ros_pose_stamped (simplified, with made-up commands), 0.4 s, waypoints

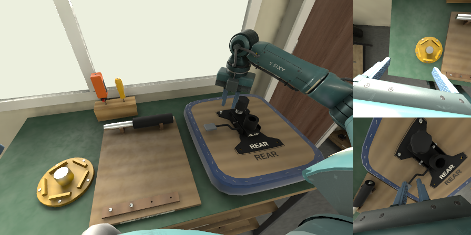R 478 -393 192, 1 -2 -100, -76 -65 1, 24. L 474 291 278, 29 8 -95, -29 -94 -17, 110. Base. Head -23 42. Camera 107 -33 551, 69 -29 -66, -39 -92 0
right_pose: {position: {x: 0.4783, y: -0.3933, z: 0.1923}, orientation: {x: 0.908, y: -0.418, z: 0.008, w: 0.007}}
right_gripper: {position: 0.0244}
left_pose: {position: {x: 0.4742, y: 0.2907, z: 0.2781}, orientation: {x: -0.976, y: 0.155, z: -0.137, w: 0.064}}
left_gripper: {position: 0.1100}
base: {forward: 0.0000, left: 0.0000, turn_left: 0.000}
head: {pan: -0.398, tilt: 0.725}

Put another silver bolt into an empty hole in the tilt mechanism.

right_pose: {position: {x: 0.4334, y: -0.2560, z: 0.1508}, orientation: {x: 0.927, y: -0.376, z: 0.005, w: 0.004}}
left_pose: {position: {x: 0.4741, y: 0.2907, z: 0.2781}, orientation: {x: -0.976, y: 0.156, z: -0.138, w: 0.064}}
